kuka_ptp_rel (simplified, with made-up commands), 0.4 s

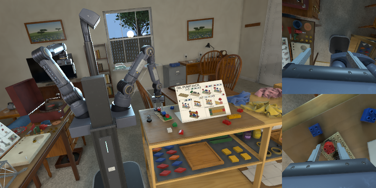R joints 65 23 -12 125 -2 13 -51, 138 -489 50, 0 0 -100, -38 -93 0, 49. L joints -1 -2 9 88 -19 98 8, 352 271 463, 0 0 -100, 0 -100 0, 110. Torso joints 576. Base. Camera -1106 -119 661, 93 -16 -33, -21 -97 -11

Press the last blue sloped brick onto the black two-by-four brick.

R: PTP_REL {A1 -0.08, A2 -0.78, A3 -0.14, A4 0.07, A5 -0.11, A6 0.70, A7 -0.03}
L: PTP_REL {A1 0.02, A2 -0.02, A3 -0.02, A4 0.09, A5 0.01, A6 -0.09, A7 -0.02}
